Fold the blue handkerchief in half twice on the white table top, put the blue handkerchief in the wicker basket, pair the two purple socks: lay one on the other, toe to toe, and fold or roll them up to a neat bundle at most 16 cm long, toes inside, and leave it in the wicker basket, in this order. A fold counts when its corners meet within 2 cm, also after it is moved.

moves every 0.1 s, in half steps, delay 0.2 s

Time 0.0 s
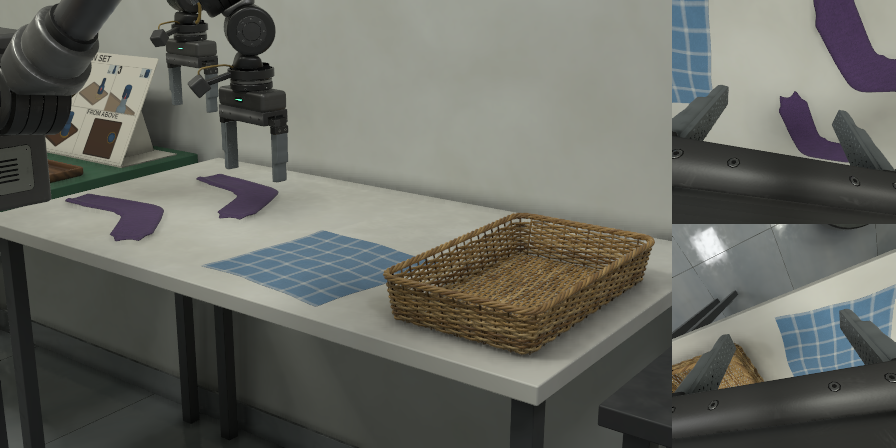C517 R466593622500600500434500575110e444497569 L429587734500600500434500575110e363494733

hold
B500500498
B500500493
B500500486
B500500479
B500500472
R499500498 L501500497 B500500465
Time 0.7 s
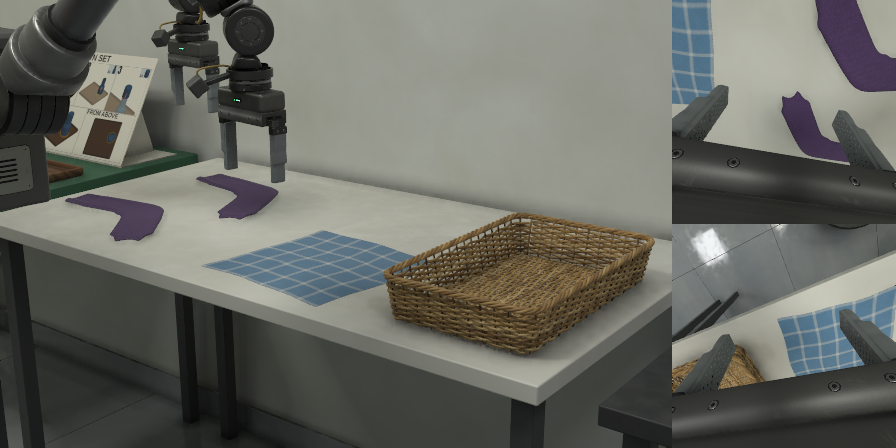C517 R466593620500600500436500577110e442497567 L431587733500600500436500577110e365494733

R499500498 B500500458
B500500452
R498500496 B500500446
B500500442
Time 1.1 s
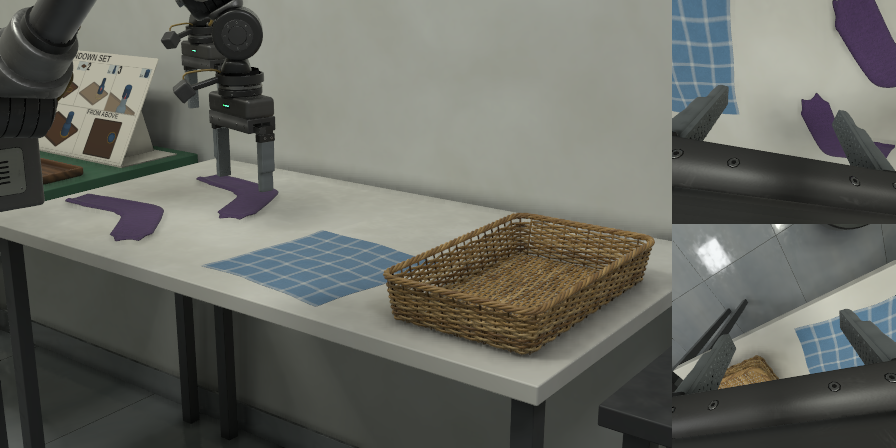C517 R462593605500600500445500583110e430497553 L440587720500600500445500583110e376494727

L499498498 B500500435
B500500431
B500500427
L500500500 B500500423
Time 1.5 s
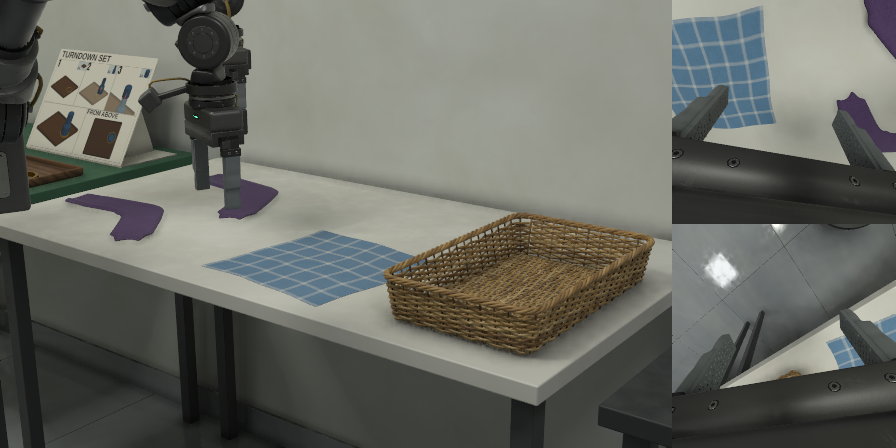C517 R454593585500600500458500591110e417497540 L450587703500600500458500591110e386494720

L500500500 B500500419
B500500418
B500500415
B500500413
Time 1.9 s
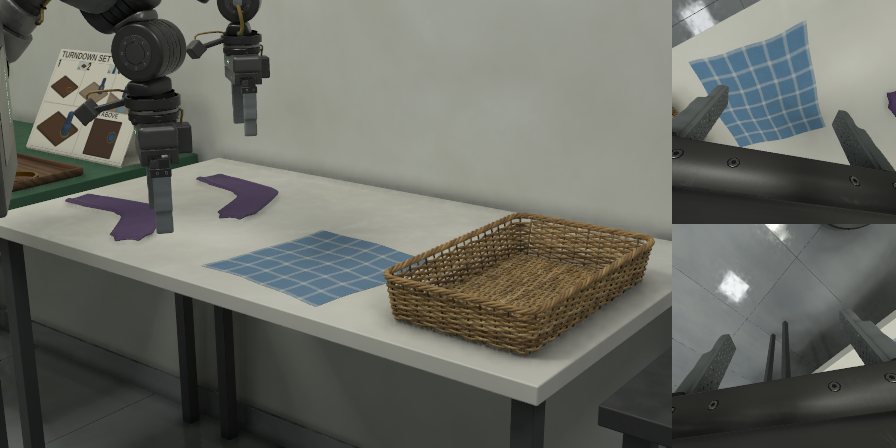C517 R437593559500600500479500598110e392497524 L459587675500600500479500598110e401494706

B500500412
B500500411
R497498499 B500500412
B500500413
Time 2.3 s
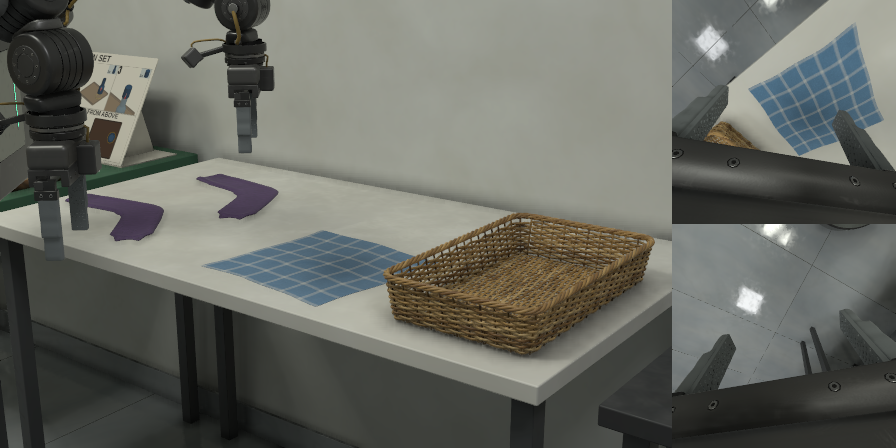C517 R412593536500600500504500600110e359497512 L462587642500600500504500600110e413494687

B500500414
B500500416
R501500502 B500500417
B500500420
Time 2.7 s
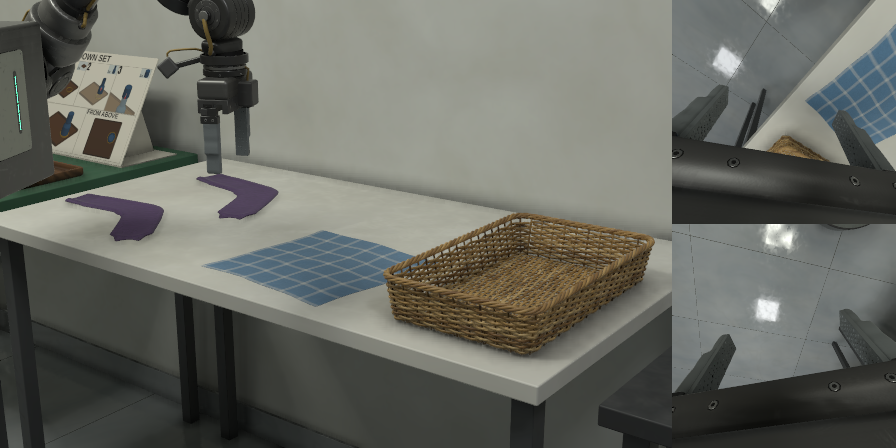C517 R381593518500600500529500596110e324497510 L456587609500600500529500596110e421494664

B500500423
B500500428
B500500433
B500500438
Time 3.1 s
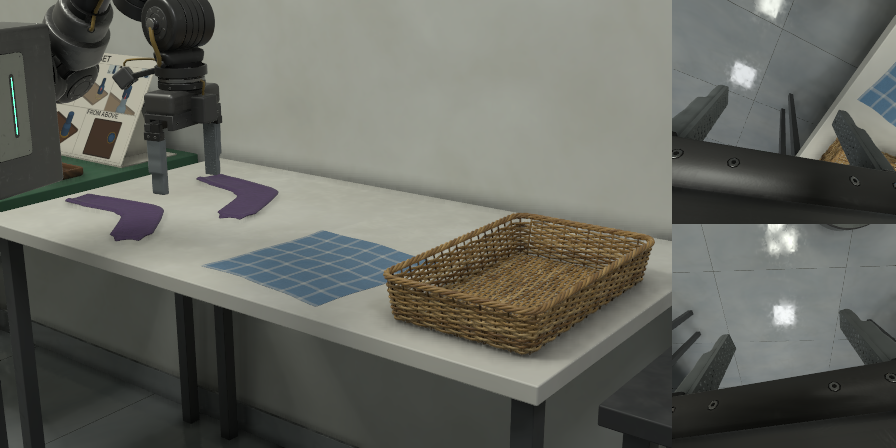C517 R350593510500600500550500586110e292497515 L444587581500600500550500586110e422494643

B500500442
L501500502 B500500449
R503500501 B500500454
B500500461
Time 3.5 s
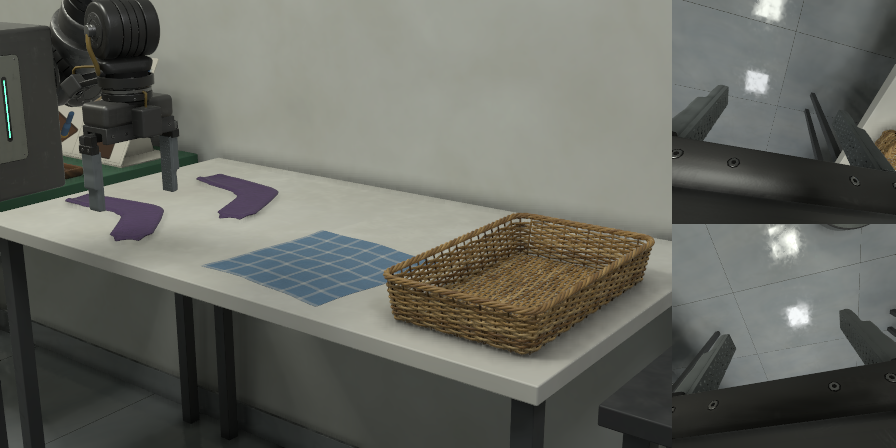C517 R324593509500600500565500576110e268497524 L430587561500600500565500576110e420494626

B500500467
B500500474
R503498501 L503500501 B500500481
B500500488
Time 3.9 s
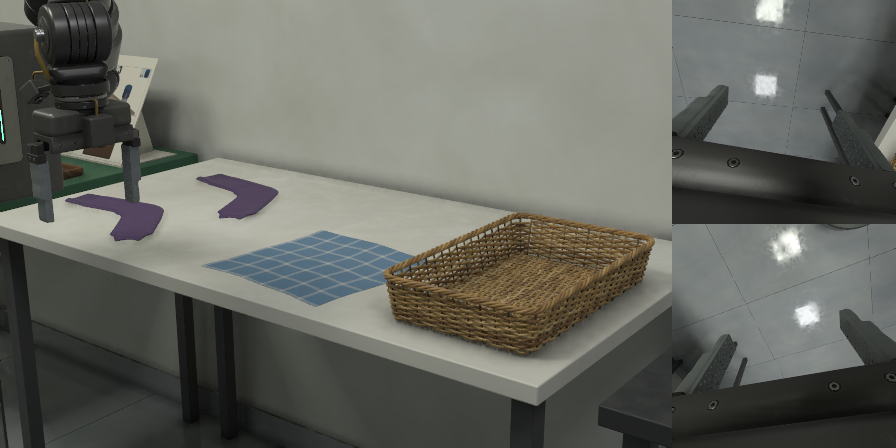C517 R308593511500600500574500567110e254497532 L419587550500600500574500567110e417494616

L503500503
R502500499 B501500503
B504500512
B508500521
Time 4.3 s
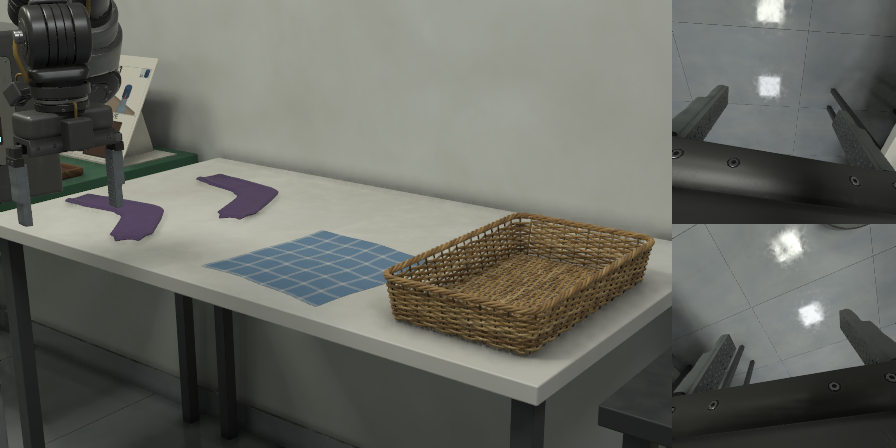C517 R303593512500600500576500564110e250497535 L415587547500600500576500564110e415494612

R504500500 B511500529
B513500536
R504500500 B516501544
L502500504 B519501551
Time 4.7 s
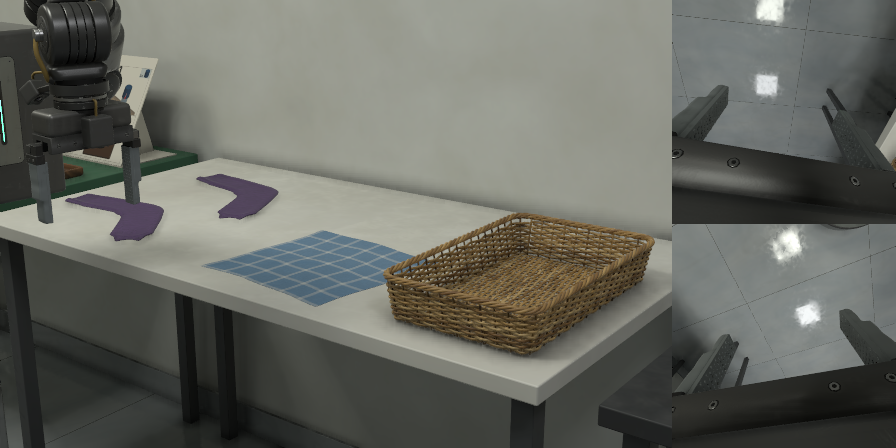C517 R314593508500600500572500569110e262497526 L424587550500600500572500569110e421494616

L503500503 B522501557
B524501562
B526502569
R503500501 B527502574
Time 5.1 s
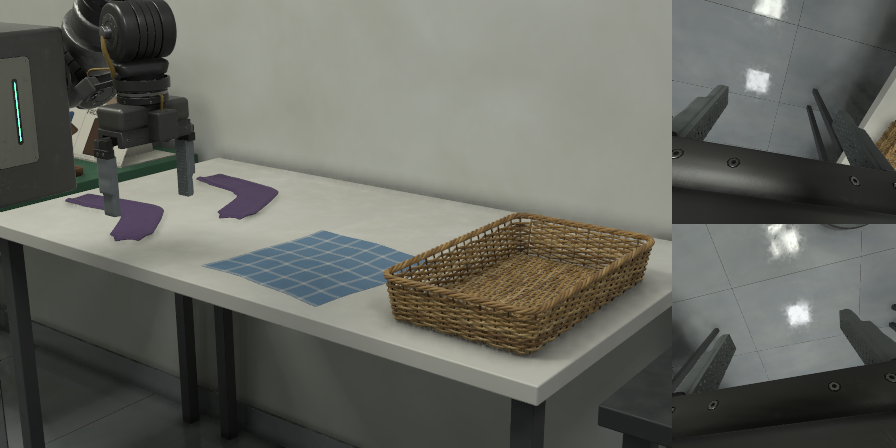C517 R337593502500600500563500578110e281497515 L440587558500600500563500578110e428494623

B529502577
L502500504 B531502580
R503498501 B532502582
L501500502 B532503586
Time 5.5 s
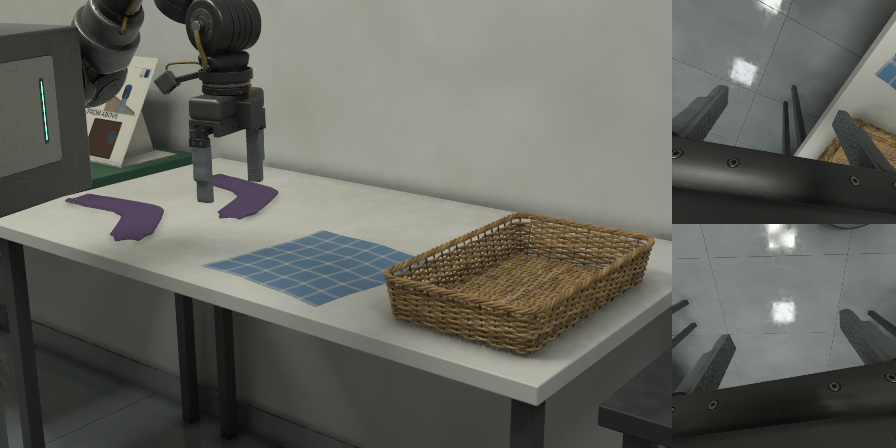C517 R376594498500600500545500589110e318497499 L465587575500600500545500589110e439494636

B533503588
B533503588
B533503585
B532503585
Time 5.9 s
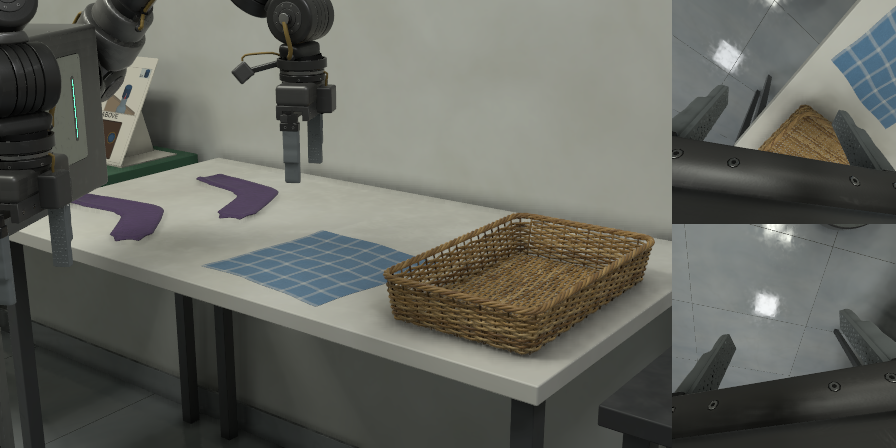C517 R421594505500600500521500598110e365497492 L489587602500600500521500598110e449494654

B531503581
B530503578
B529502576
B527502569
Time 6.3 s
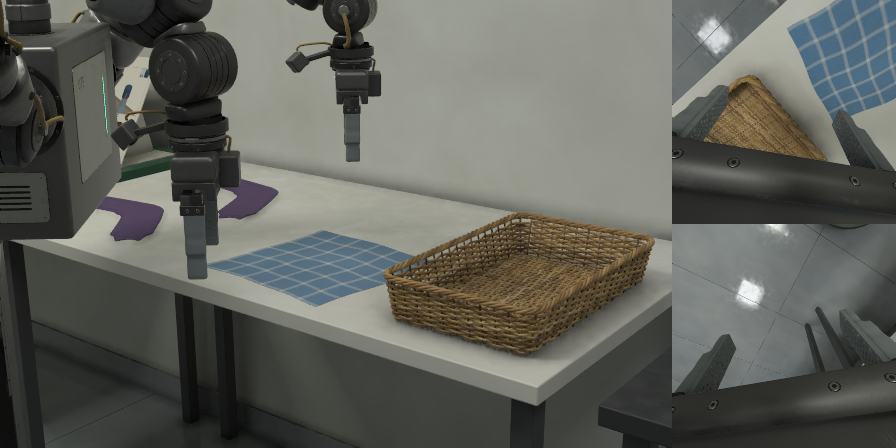C517 R463593523500600500497500600110e412497496 L505587633500600500497500600110e453494674

B525502565
B523502561
B521502555
R497500499 B518502548
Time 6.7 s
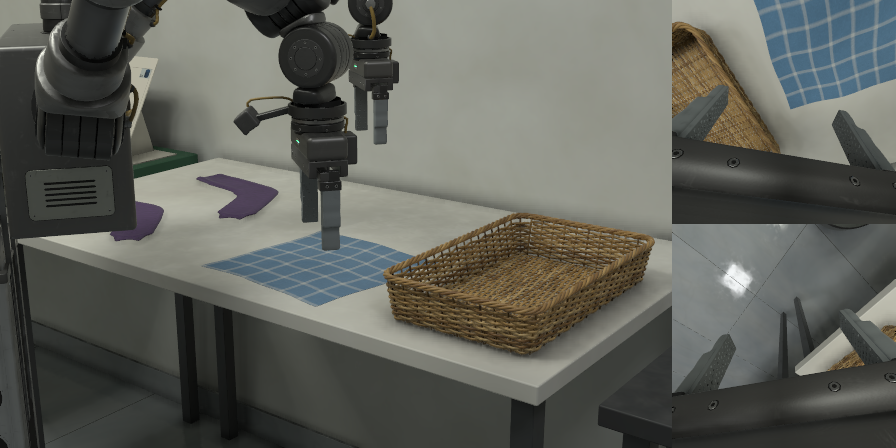C517 R495593545500600500476500597110e450497509 L513587662500600500476500597110e453494691

L499498498 B515501541
B512501533
R497498497 B510501526
B507501518
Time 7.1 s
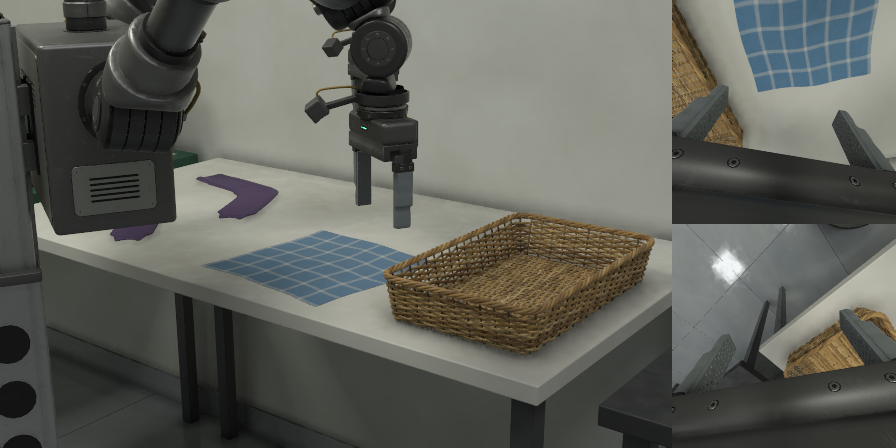C517 R513594565500600500462500593110e474497522 L514587683500600500462500593110e451494703

R497500497 L499500498 B503501510
hold
hold
hold
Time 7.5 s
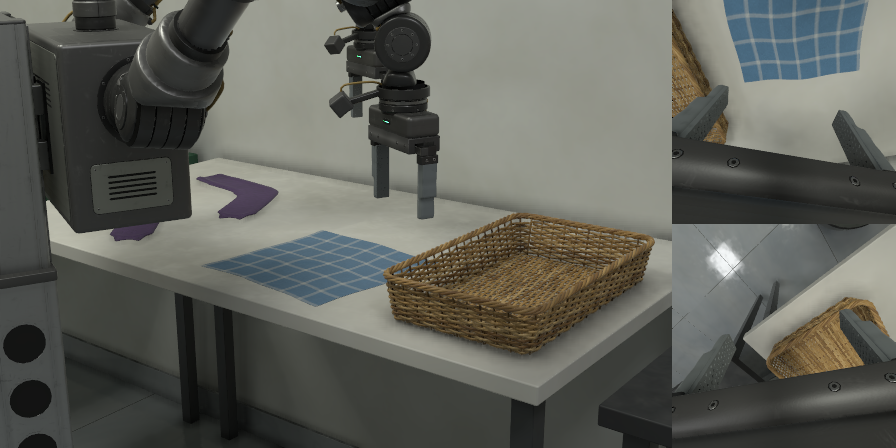C517 R519593572500600500458500591110e483497527 L514587690500600500457500591110e450494707

hold
hold
hold
hold
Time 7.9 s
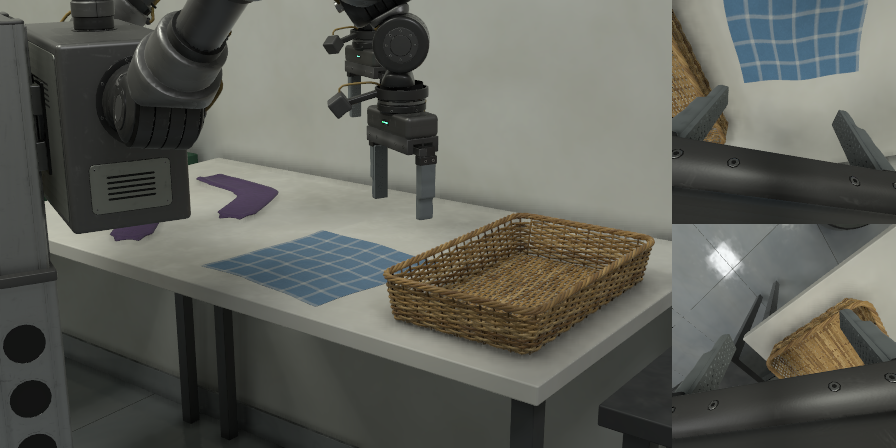C517 R519593572500600500457500590110e483497527 L514587690500600500457500590110e450494707

L497500499500498500495 B500500500
L488508503500486500500
L476520510500472500485
L459534516500450500500
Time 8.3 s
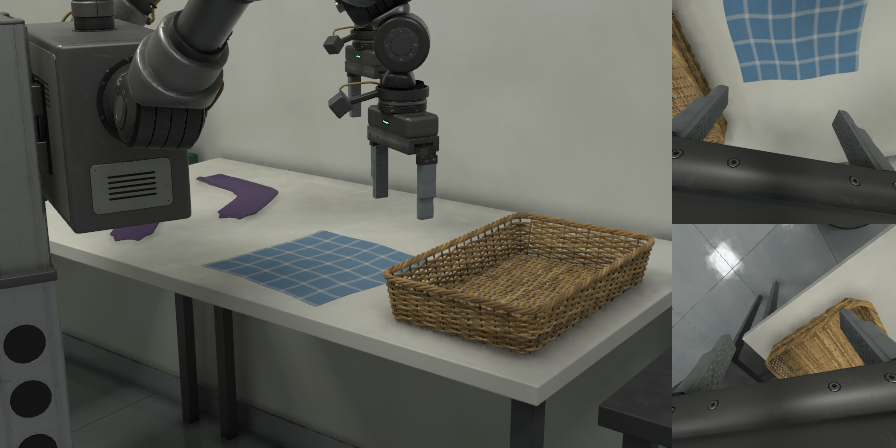C517 R519593572500600500457500590110e483497527 L513587690500600500457500590110e450494707

L443544521500434500489
L434550523500422500500e498518580
L434552523500420500489
L434552523500420500500
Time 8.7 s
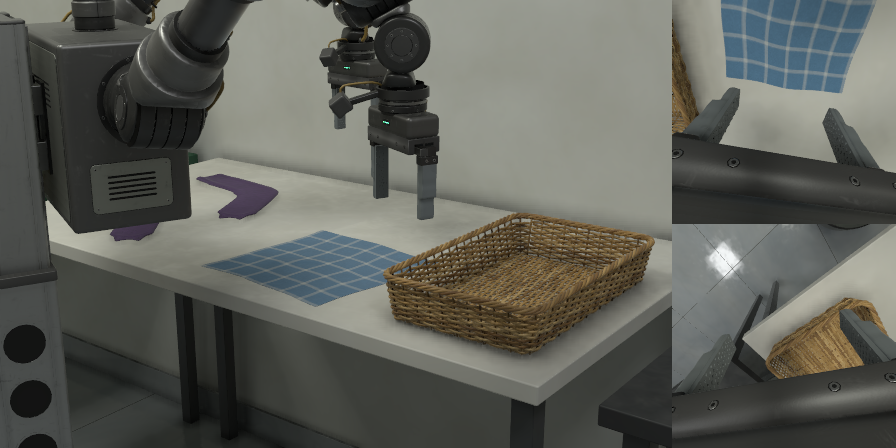C517 R519594572500600500457500590110e483497527 L506593693500600500431500572084e449494715

L434552523500420500490
L435550522500420500500
L434552523500420500489
L434552523500420500500
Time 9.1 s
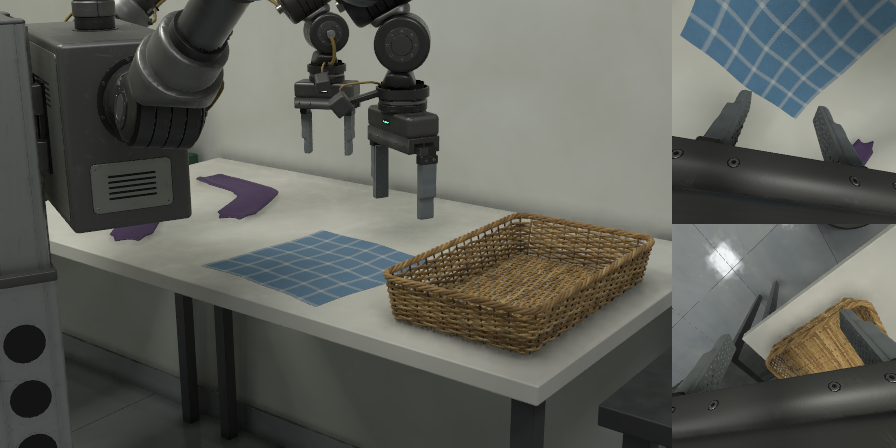C517 R519593572500600500457500590110e483497527 L493604697500600500403500525063e448499729

L434552523500422500490e498526540
L435552522500422500500e500526535
L441546520500428500497e501526532
L454536514498444501500e503532531
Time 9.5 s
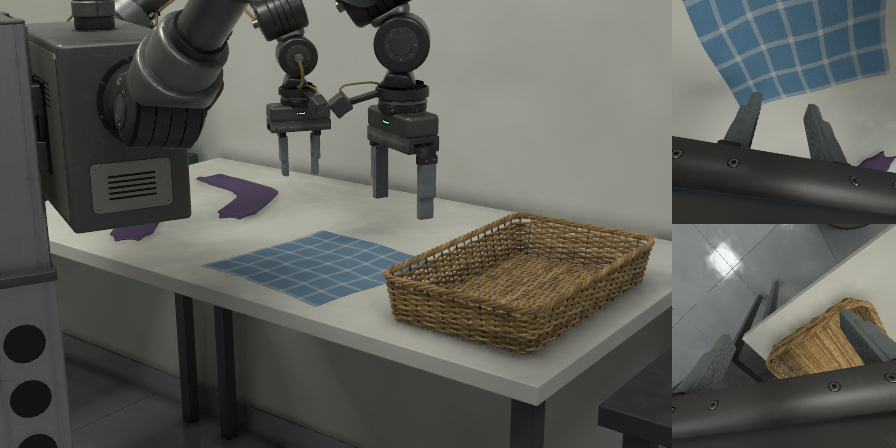C517 R519593572500600500457500590110e483497527 L479614702500600500405500470042e448505740

L471522508498464501500e503532531
L486510504500482500500e503524521
hold
hold
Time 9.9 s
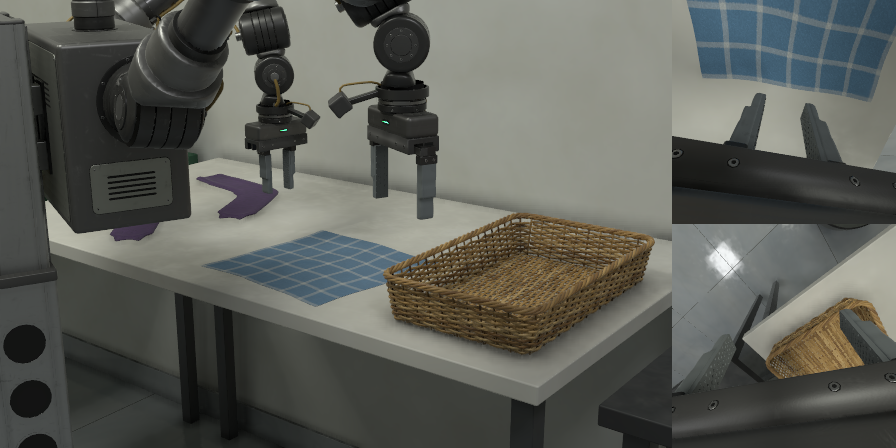C517 R519593572500600500457500590110e483497527 L470622705500600500424500435039e448511746

hold
L500500500
hold
R499500498
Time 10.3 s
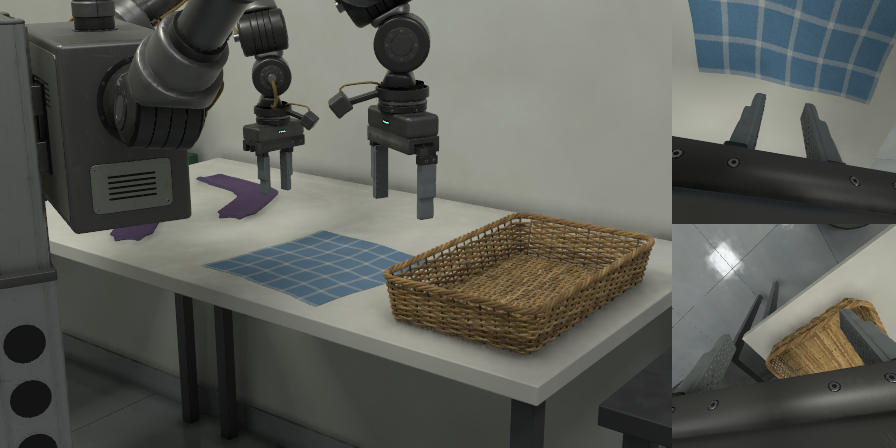C517 R519593572500600500457500590110e483497527 L469622705500600500425501433039e448512747

R499500494502500499500
R497500488504502498500
R497502484506502499500
R496504482506502499500
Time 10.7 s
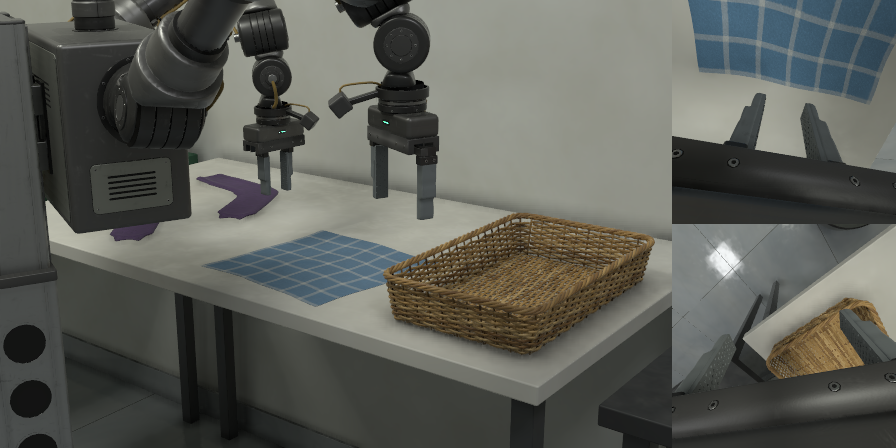C517 R519593572500600500457500590110e482497526 L469622705500600500425500433039e449512747

R496506480508502499500e478520466
R495508478510500498500e474524461
R492510477513500499500
R490514478515500500500
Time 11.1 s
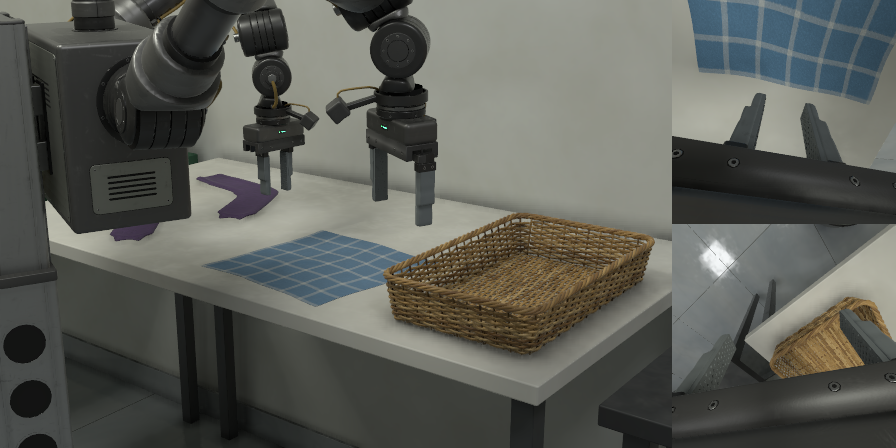C517 R518594568501600505459496591110e479501520 L469622705500600500425500433039e449512747

R487520481515498500500
R487524486515496500500
R486528493518494501500
R486532502520492500500e485574452
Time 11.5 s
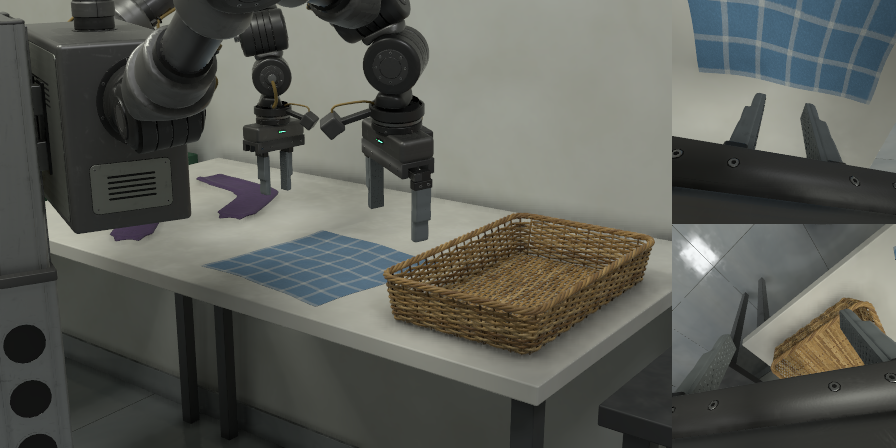C517 R516597564501599515458487590110e473509510 L469622705500600500425500433039e449512747

R485536511522488499500e491584454
R486540522522484501500e500588461
R485540531522480501500e508592468
R485538541522476499500e516592478
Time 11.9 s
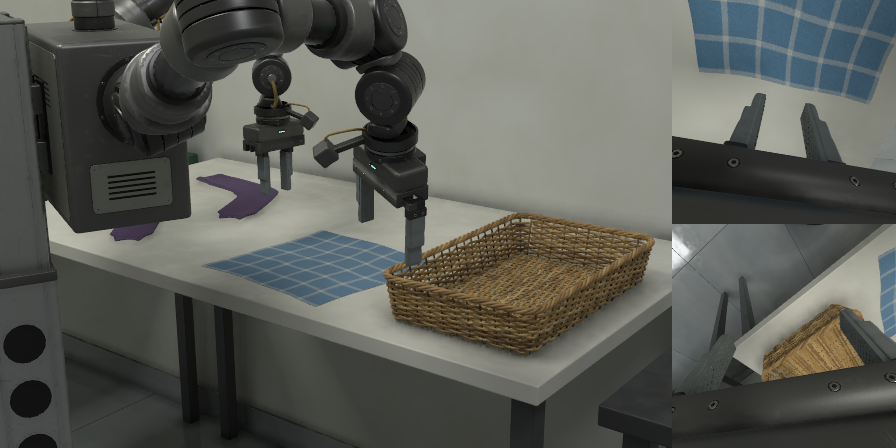C517 R513603564500596528453475585110e470524500 L469622705500600500425500433039e449512747

R487538554523472497500e524592485
R486536563523468497500e536590497
R488530571522464495500e546588506
R487524574519460494500e556578517
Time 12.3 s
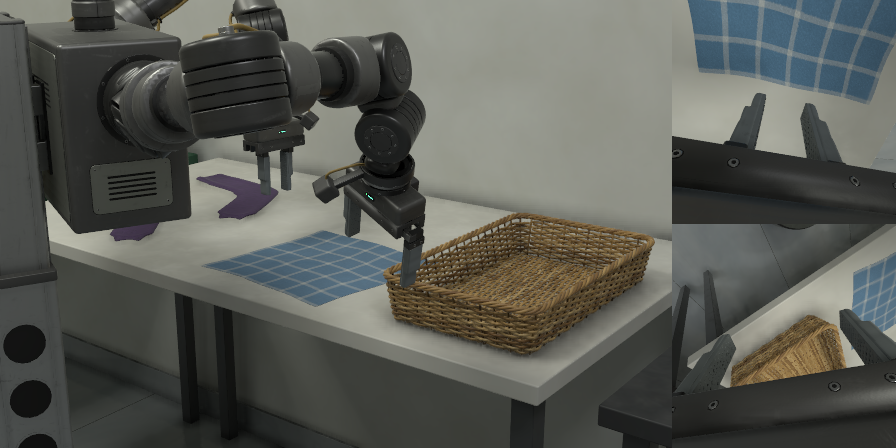C517 R510612573494589545438462568110e475547495 L469622705500600500425500433039e449512747

R486520578516458491500
R485516579513456490500
R485510579510452489500e575542546
R485504574509450485500e580526552
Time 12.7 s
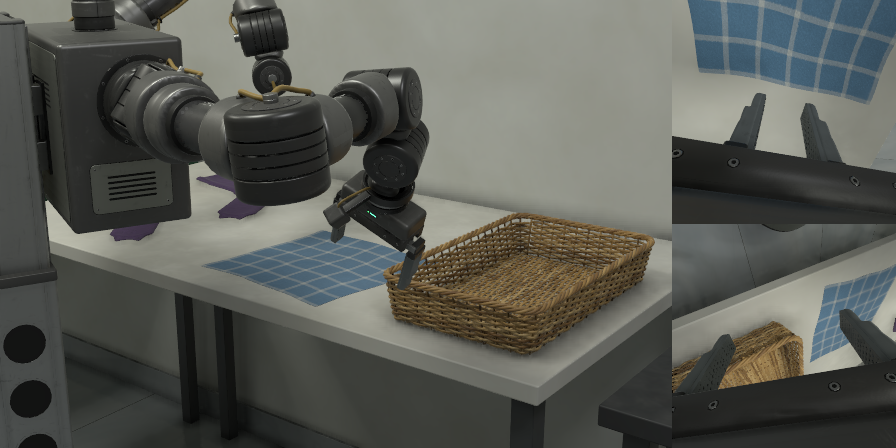C517 R508617586485584552422458546110e483558498 L469622705500600500425500433039e449512747

R487498569505448482500e577506560
R488498562503450481500e578498562
R490496552499452478500e569486563
R493494543497452477500e564472566
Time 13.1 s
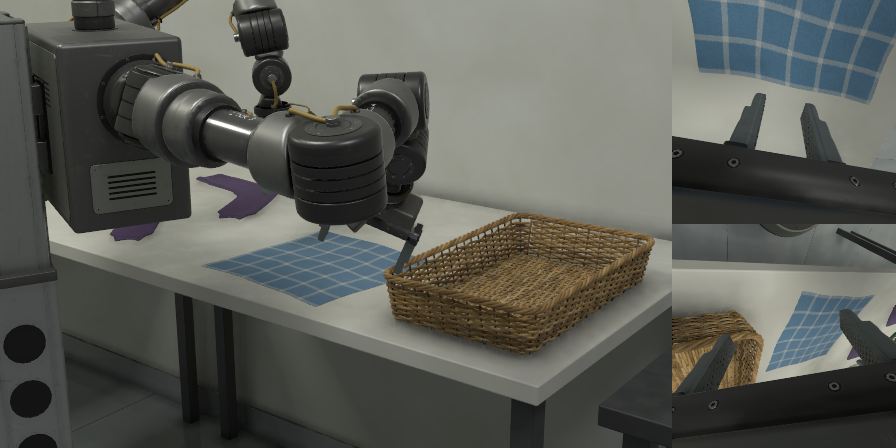C517 R505618601475583550408464514110e499564509 L469622705500600500425501433039e449512747

R496492535492454477500e558456568 Le500500500
R501490526490456478500e551448567
R505490517488458477500e543440562
R509486511488462477500e533438560
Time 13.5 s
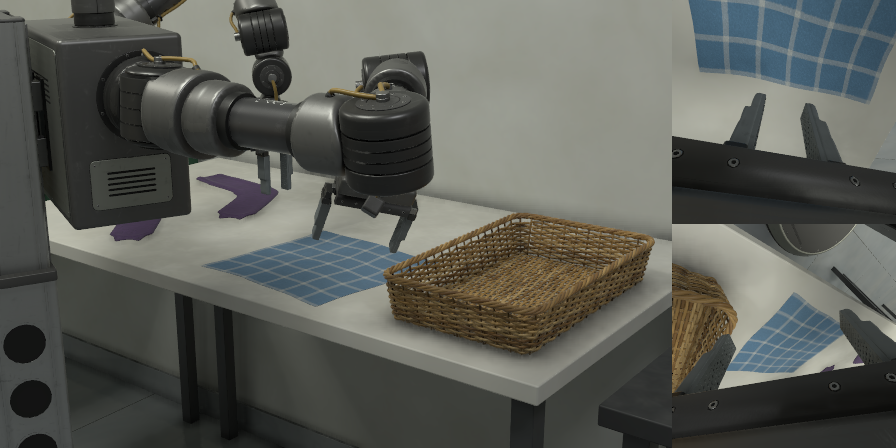C517 R504617610473588540404478483110e512559522 L469622705501600500425501433039e449512747

R512488503485464476500e527434556
R514486498484468479500e519432553
R516484493484472479500e510432548
R519484489485476480500e504440540
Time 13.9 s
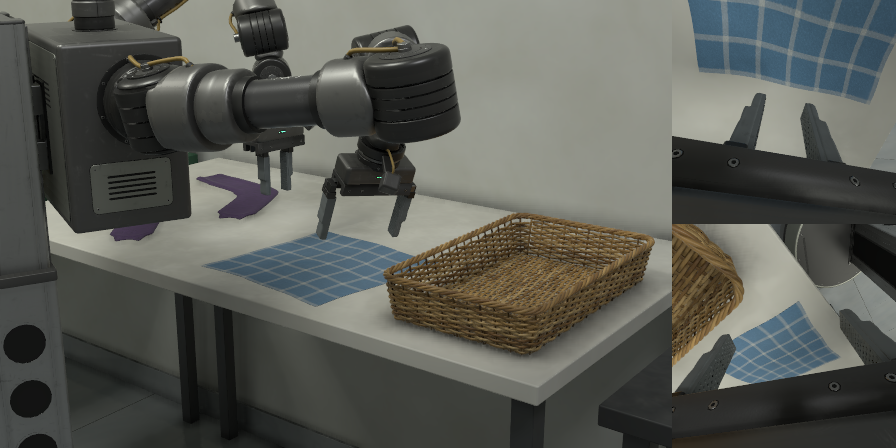C517 R505615613479595525410491458110e519547534 L469622705500600500425500433039e449512747

R519482489485478480500e502442539
R519482487486480482500e498444536
R519484487487484486500e495450528
R517486488488488488500e494458522
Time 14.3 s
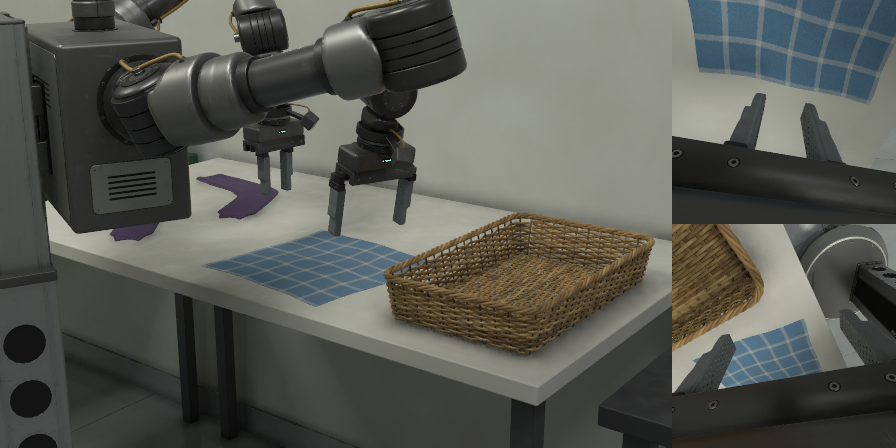C517 R509612611489599511418498443110e521534543 L469622705500600500425500433039e449512747

R515486489491490489500e494466520
R511488491492492492500e493474514
R507492495496496495500e495482509
R503496497497498497500
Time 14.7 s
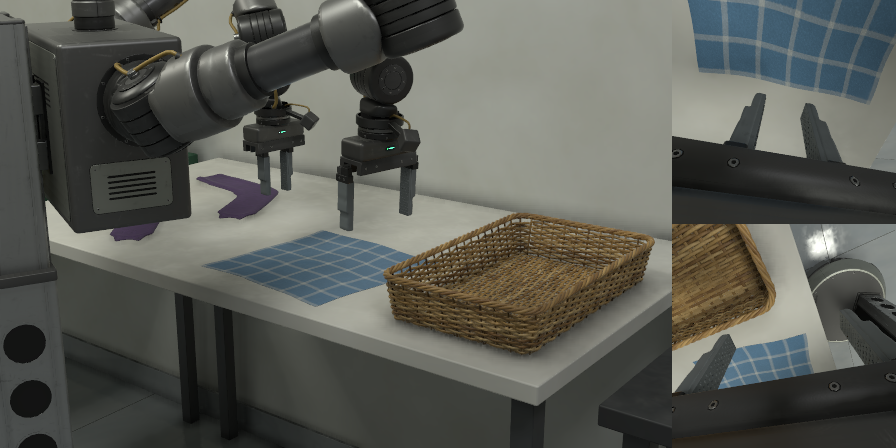C517 R512609609498600503424500435110e520525548 L469622705500600500425500433039e449512747

hold
hold
hold
R502504514500500500494e502490514
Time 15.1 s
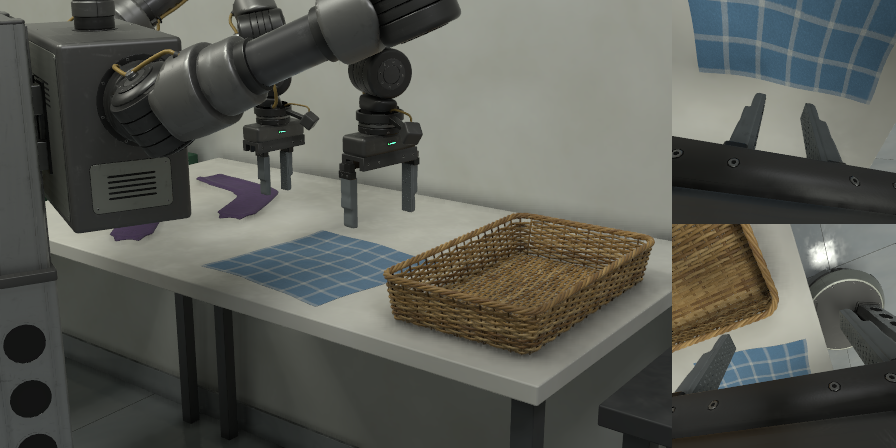C517 R513608608500600500425500433110e519522549 L469622705500600500425500433039e449512747

R502510530500500500479e505482535
R505518557e515486563
R508524577500500500466e524498584
R510530592e528508599
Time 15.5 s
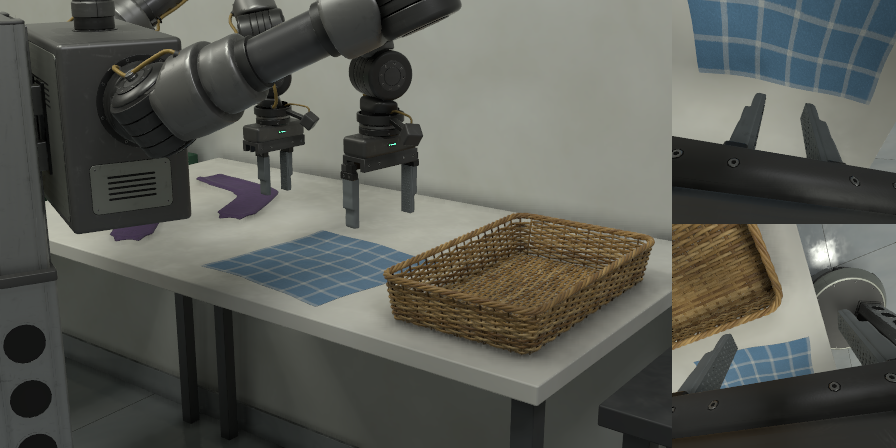C517 R514609612500600500425500433099e519521553 L469622705500600500425501433039e449512747

R510534596500500500479e525514602
R510534596e519518603
R510532596502500499484e513522599
R510528592e508522588
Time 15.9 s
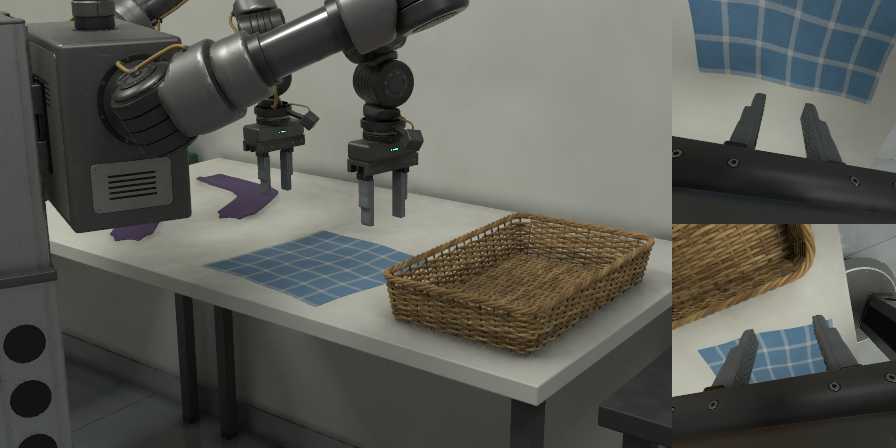C517 R516615630500600499425499433056e524522572 L469622705500600500425500433039e449512747

R508528582502500499495e504522579
R507520560
R503512536
R500504515
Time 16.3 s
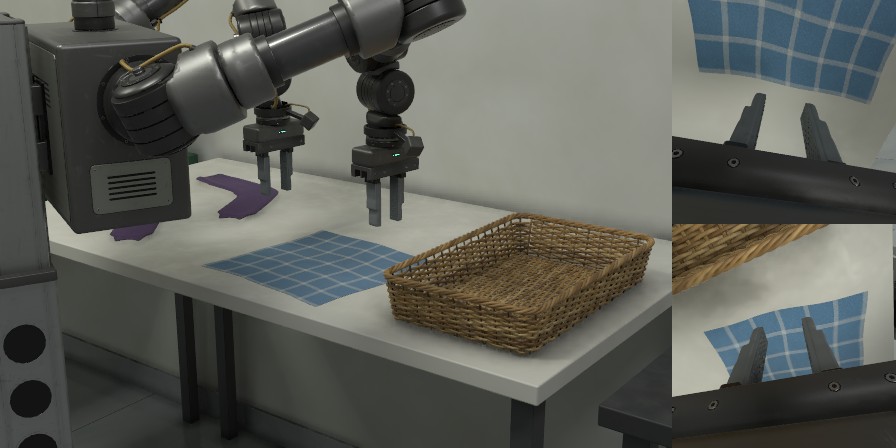C517 R518621648500600500425500433038e526526591 L469622705500600500425500433039e449512747

hold
R500500500
hold
hold
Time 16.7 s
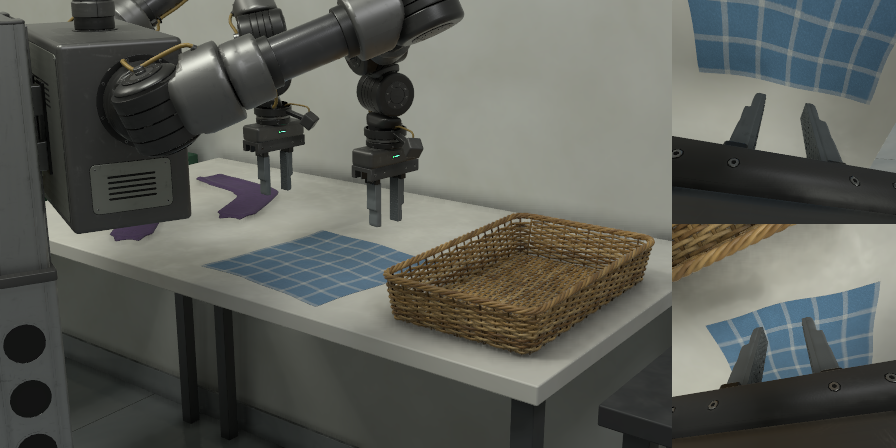C517 R518622651500600500425500433038e526527596 L469622705500600500425501433039e449512747

R495520504500498500500 L497520499
R490542507 L494544496500498500500
R482572514500498500500 L491572495
R479590518500496500500 L490590493500496500500
R480592515e508562538 L493590494e542598510
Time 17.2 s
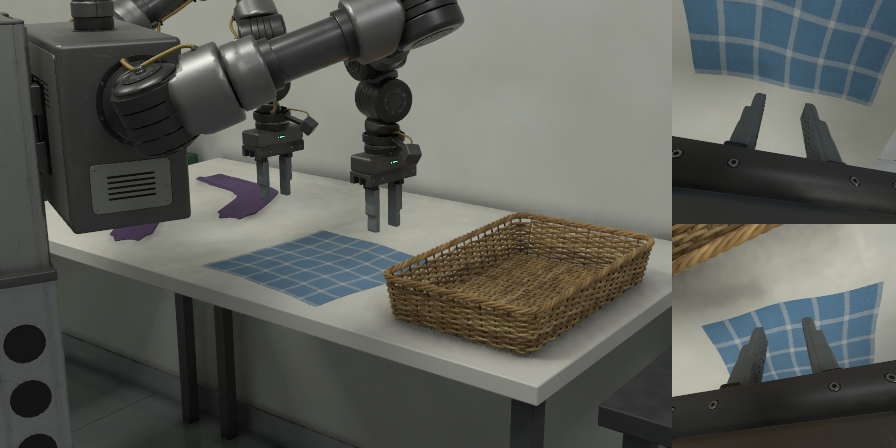C517 R517626652500600500426500433038e527530597 L469626705501600500426501433039e451515747

R487578510 L494580496500498500500
R493556505 L495558498
R498536501 L497536499
R499524498 L499522498
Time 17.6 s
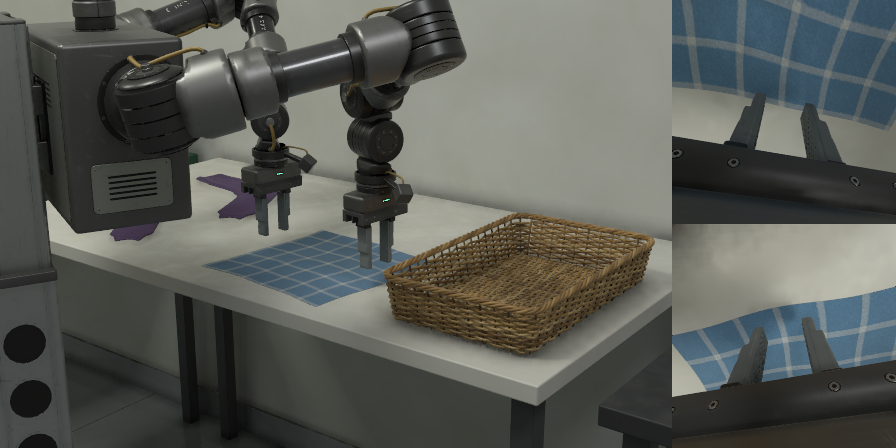C517 R513643654500600500427500431038e529542604 L467643704500600500427500432039e459533749

R499518498 L500518500e503526507
L500512500e501522508
R501504502
hold
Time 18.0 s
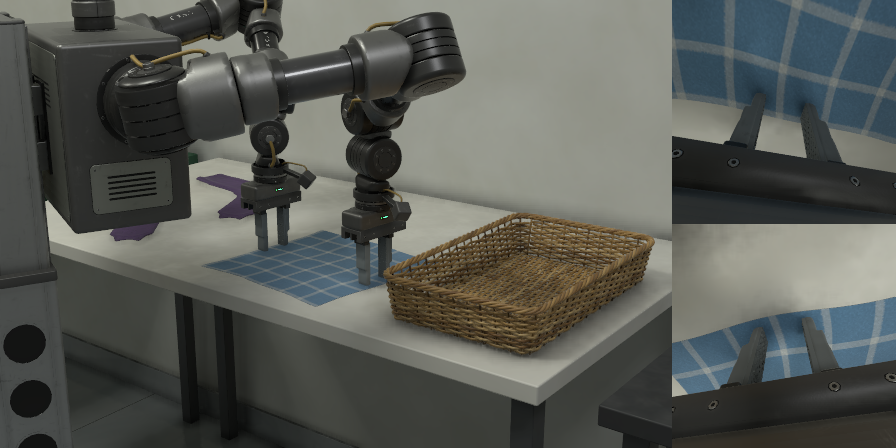C517 R513650654500600500427500431038e529547606 L467650703500600500427500432039e461540750

hold
R499502503501500502492 L500502500500500500490
R497502503501500502490 L498504501498500501490
R497502503500500500490 L497504503498500501490
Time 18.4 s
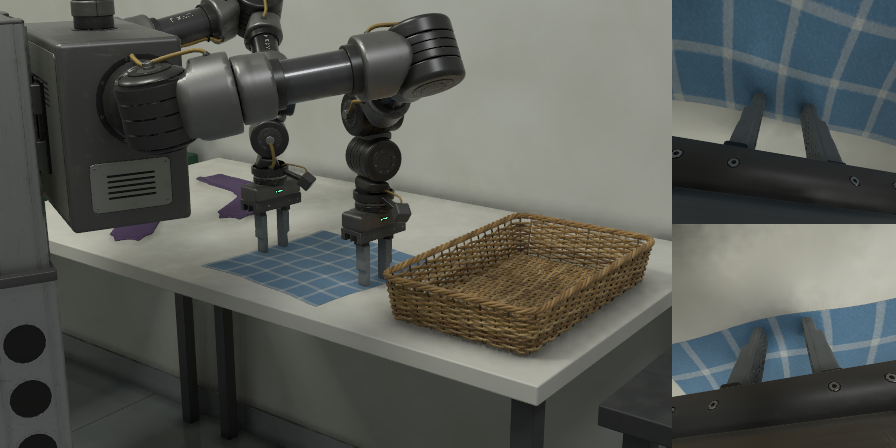C517 R513650655500600500427500431038e529547606 L467650703500600500427500432039e461540750

R497502503500500500490 L497504503500500500490
R497502503500500500490 L495504504500500500490
R497502503500500500491 L497504503501500502491
R497502503500500500491 L497504503501500502493
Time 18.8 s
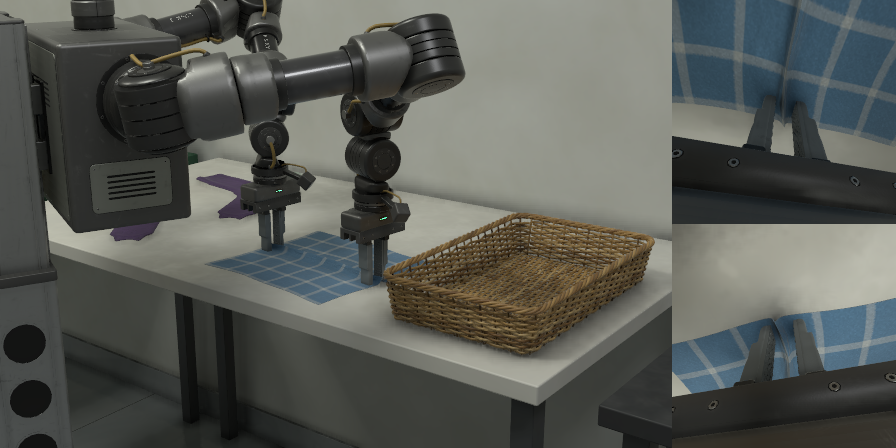C517 R513650655500600500427500431018e529548606 L467650704500600500427500432019e460541750

R497502503500500500495 L497504503500500500495
R499502503
R499498503 L499500503
R505480507 L503480507
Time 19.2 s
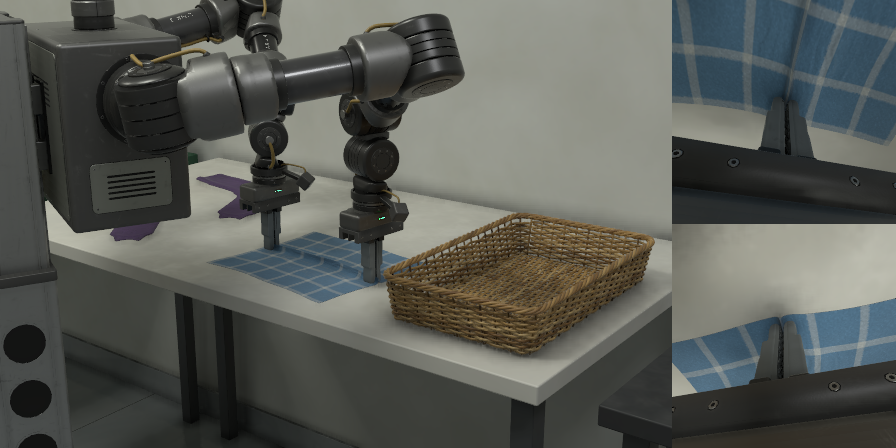C517 R512650656500600500427500432002e529548607 L466650704500600500427500432003e460541751

R510458513 L508456514
R522440525500498500500 L516438521500498500500
R533434540500494500500 L523434532500494500500
R545434557500492500500e479452531 L532436543500492500500
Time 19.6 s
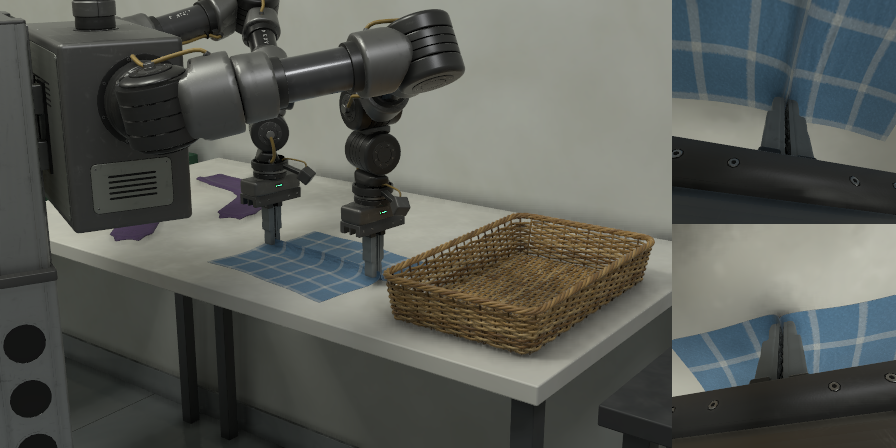C517 R513646657500600500427500431002e529545607 L467646706500600500427500432003e458537752

R553436566500490500500 L540438552500490500500
R557438571500490500500 L543438553500490500500e458452519
R559438570500490500500 L543438553500490500500
R559438570500490500500 L542438551500490500500
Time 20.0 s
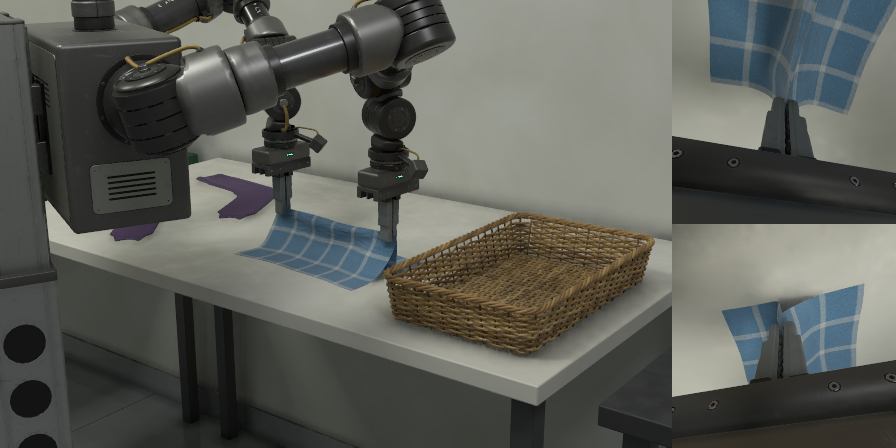C517 R521633667500600500431500428002e525536612 L473633714500600500431500428003e450527757

R558438573502490499500 L543438553502490499500
R556440572501490497500 L541438554502490499500
R553444566499490498500 L539444548500490500500
R540456550 L529458535500492500500
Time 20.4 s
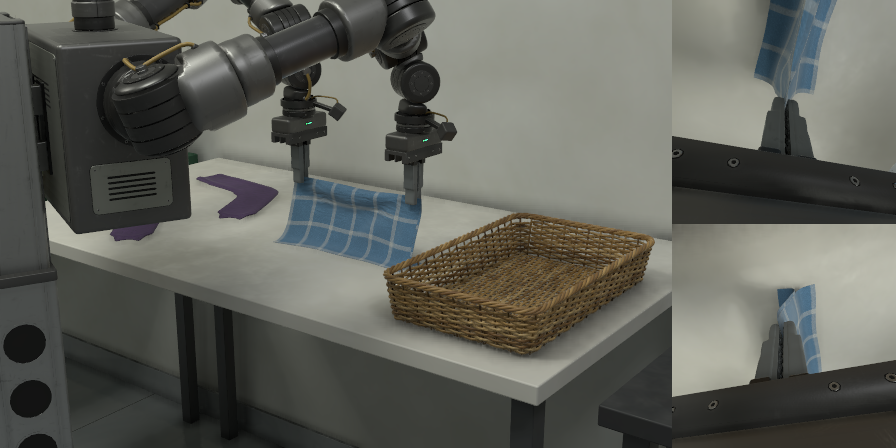C517 R533620681499600500436500423002e518531624 L482620724500600500436500423003e442519760

R525472533502496499500 L519474522
R515488513 L509488509
hold
R502500499
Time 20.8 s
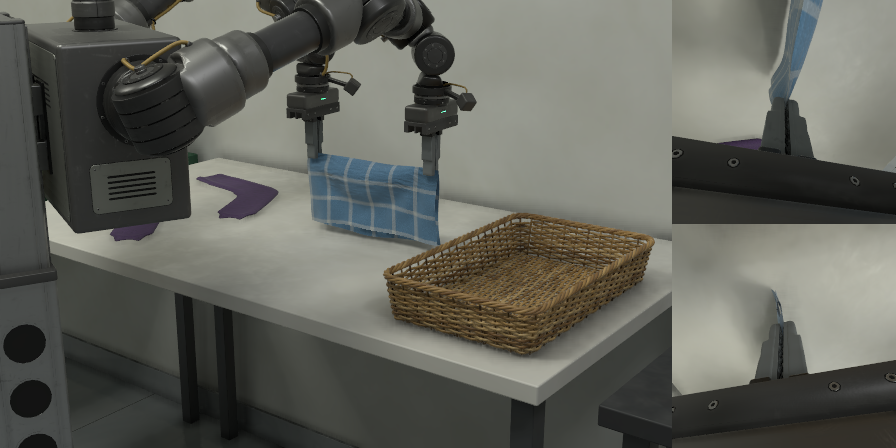C517 R541611692499600500440499420002e508531638 L488612732500600500440500420003e439515761

hold
L498500501
hold
hold
